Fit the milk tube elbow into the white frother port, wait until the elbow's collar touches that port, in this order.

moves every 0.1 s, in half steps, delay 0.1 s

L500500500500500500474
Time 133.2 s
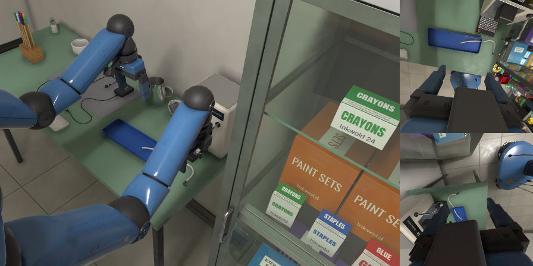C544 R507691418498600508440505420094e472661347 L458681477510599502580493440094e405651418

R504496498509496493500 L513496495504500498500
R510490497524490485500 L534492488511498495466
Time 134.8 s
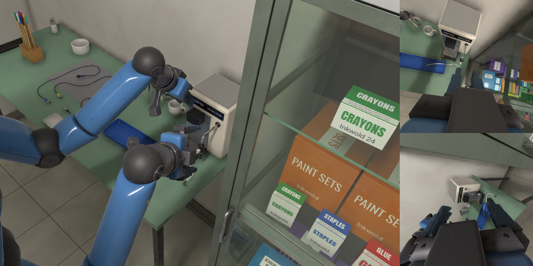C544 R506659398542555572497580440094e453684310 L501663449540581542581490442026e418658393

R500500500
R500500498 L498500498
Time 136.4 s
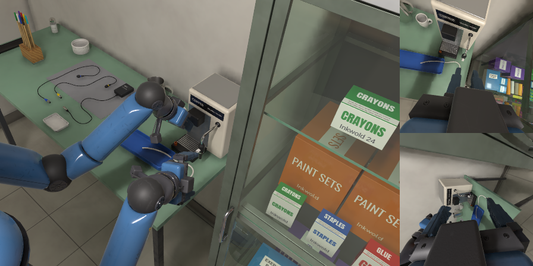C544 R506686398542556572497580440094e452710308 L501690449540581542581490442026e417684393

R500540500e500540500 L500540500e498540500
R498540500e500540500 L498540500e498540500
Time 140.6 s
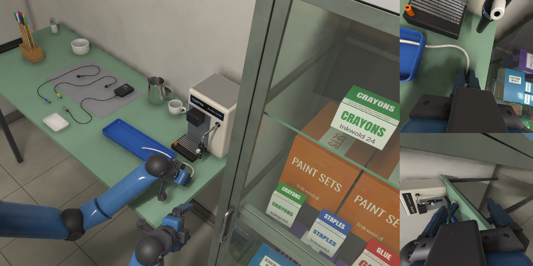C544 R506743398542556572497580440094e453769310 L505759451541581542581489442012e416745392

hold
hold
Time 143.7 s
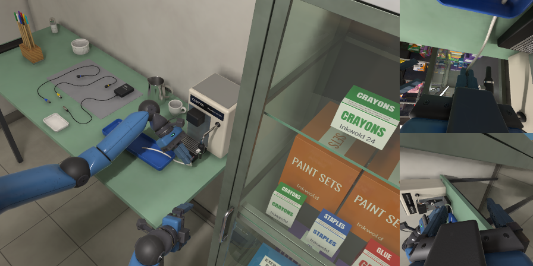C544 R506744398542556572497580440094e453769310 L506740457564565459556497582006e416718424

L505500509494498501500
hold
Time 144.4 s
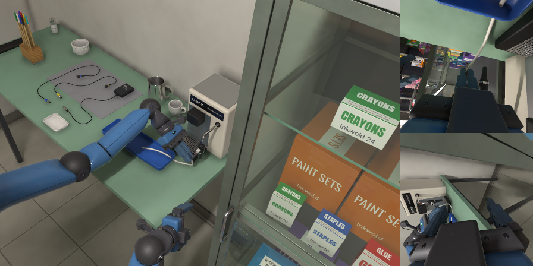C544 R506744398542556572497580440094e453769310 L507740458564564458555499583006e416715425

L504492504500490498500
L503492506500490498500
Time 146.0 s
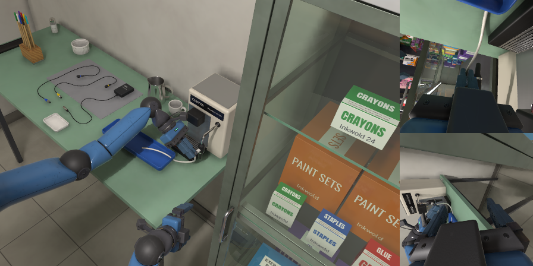C544 R506744398542556572497580440094e453769310 L510738462568564463550497587006e417713425

L505498507
L507498507
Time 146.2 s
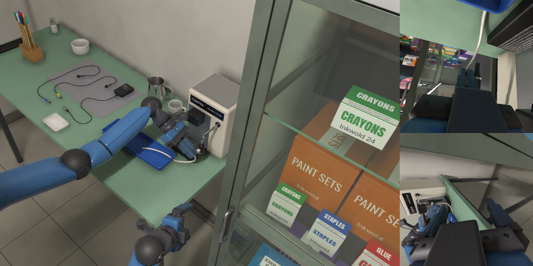C544 R506743398542555572497580440094e453769310 L510738462568564463550498587006e417712426

hold
hold
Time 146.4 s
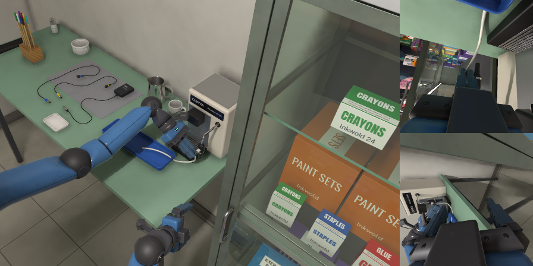C544 R506743398542555572497580440094e453769310 L510738462567564463550498586006e417711426

hold
hold
L504498502
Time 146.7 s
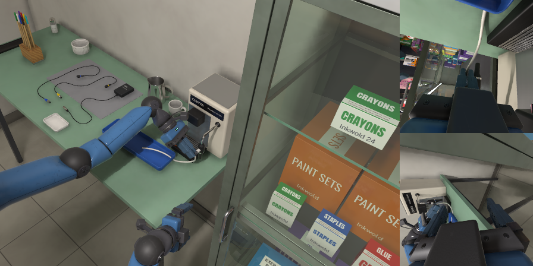C544 R506743398542555572497580440094e453769310 L510738462567564463550498586006e417711426

L500498500500500500514
L500498498500502500510
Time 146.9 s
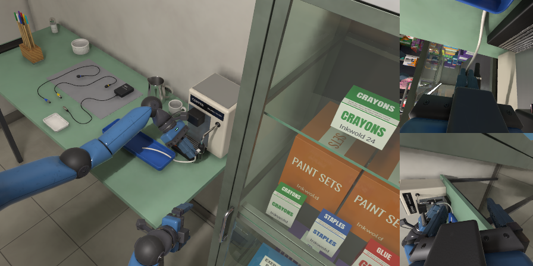C544 R506744398542556572497580440094e453769310 L510738462567564463550497587006e417712426

hold
hold
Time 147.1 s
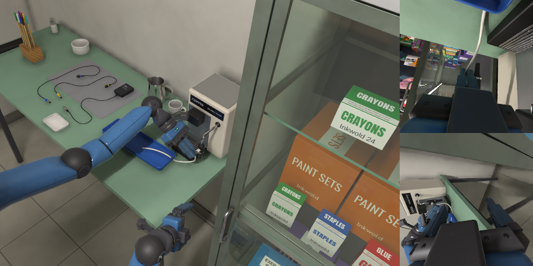C544 R506744399542556572497580440094e453769310 L510738462567564462551498586006e417712426

hold
R500500500 L502500502
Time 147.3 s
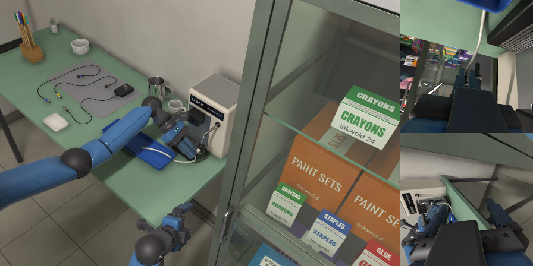C544 R506743398542556572497580440094e453769310 L510738462567564462551498586017e417712426

hold
R500500500
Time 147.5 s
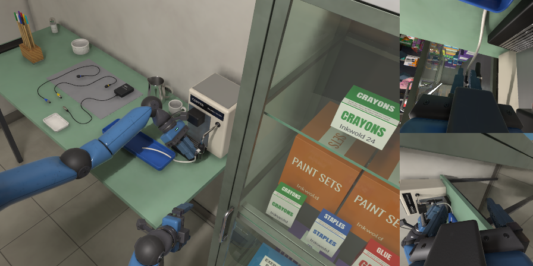C544 R506744398542556572497580440094e453769310 L510738462567564462551497586016e417712426

L498500502
L491498505
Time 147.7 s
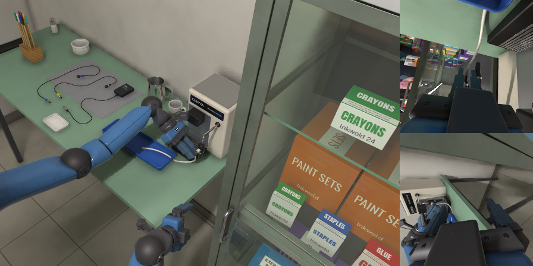C544 R506744398542556572497580440094e453769310 L510738462567564462551497586016e417712426

L481496510500498500500
L464496514502496498500
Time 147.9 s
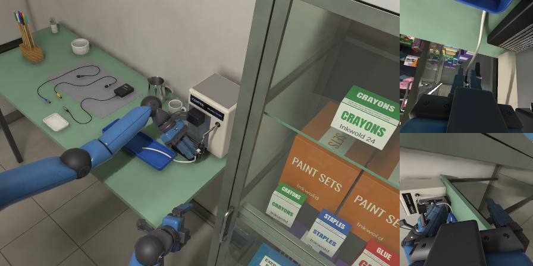C544 R506744398542556572497580440094e453769310 L509737463567564463551497586016e416713426

L450496513506492497540
L450498496509488493540
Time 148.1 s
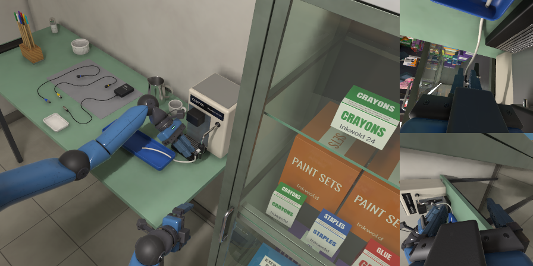C544 R506744398542556572497580440094e453769310 L504737465569564465548496587016e412720425

L452500479511484491540
L453500471511484491540
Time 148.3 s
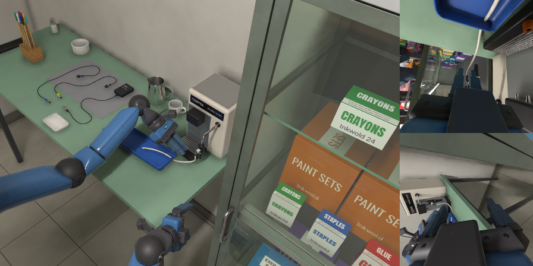C544 R506744398542556572497580440094e453769310 L499737463572563472543491590019e408731421

L452496462509486491540
L454492459507486491540
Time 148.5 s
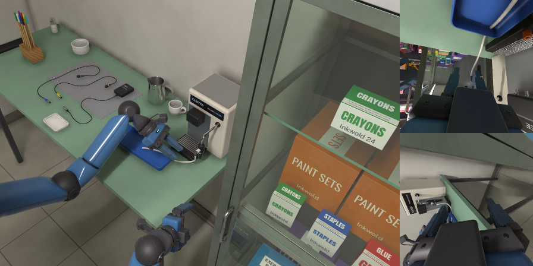C544 R506744398542556572497580440094e453769310 L493736460576562479537485592048e403740416

L462492464505488492539
L473494473505494494500
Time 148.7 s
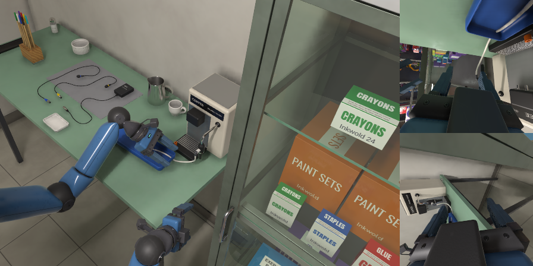C544 R506744398542556572497580440094e453769310 L488736455579559485531481593076e399746411

L487498487502498498500
hold
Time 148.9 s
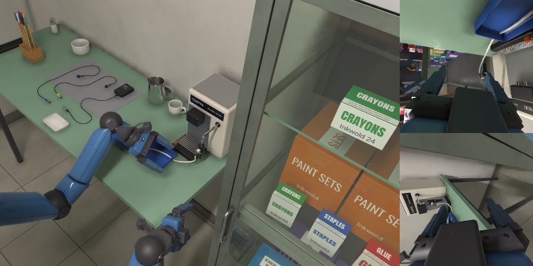C544 R506744398542556572497580440094e453769310 L485735453580558488529479593094e398748410

L500500498
hold
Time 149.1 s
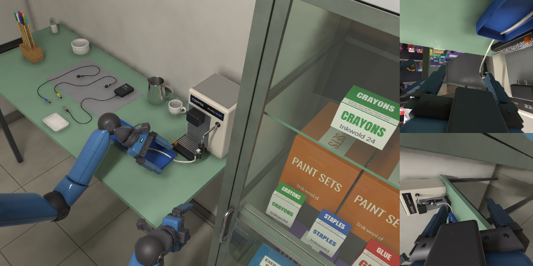C544 R506744398542556572497580440094e453769310 L485735453580558488529480593094e398748410

hold
L500500500
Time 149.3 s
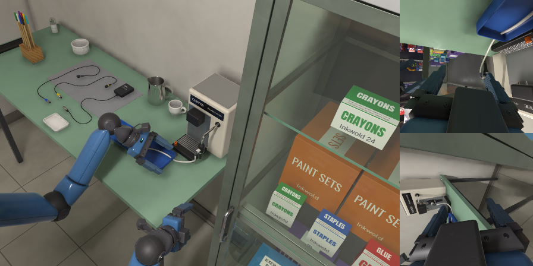C544 R506744398542556572497580440094e453769310 L485735453580558488529480593094e398748410

hold
hold
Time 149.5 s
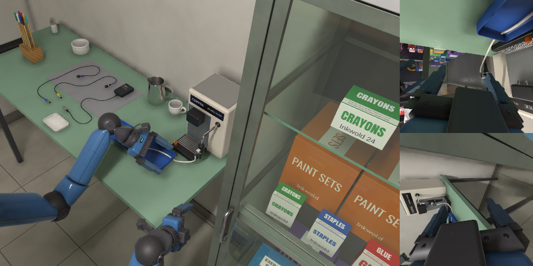C544 R506744398542556572497580440094e453769310 L485735453580559487529480593094e398748410

hold
hold
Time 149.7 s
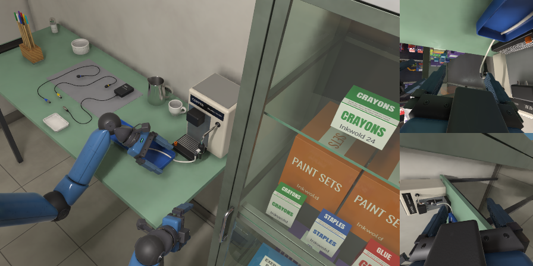C544 R506744398542556572497580440094e453769310 L485735453580559487529480593094e398748410

hold
hold
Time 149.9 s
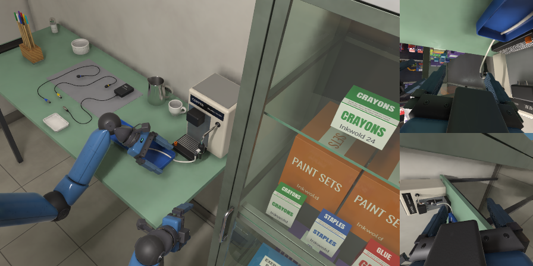C544 R506744398542556572497580440094e453769310 L485735453580558487529480593094e398748410

hold
hold
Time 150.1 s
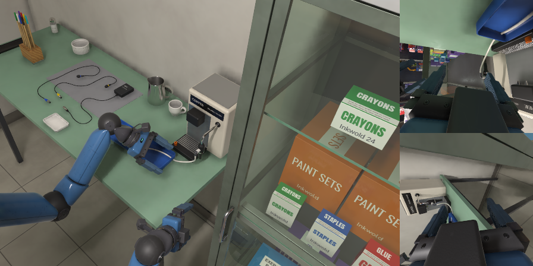C544 R506744398542556572497580440094e453769310 L485735453580558487529480593094e398748410

hold
hold
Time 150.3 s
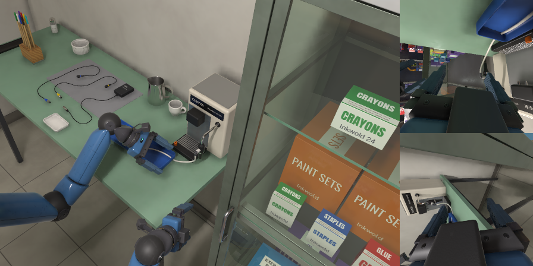C544 R506744398542556572497580440094e453769310 L485735453580558487529480593094e398748410

hold
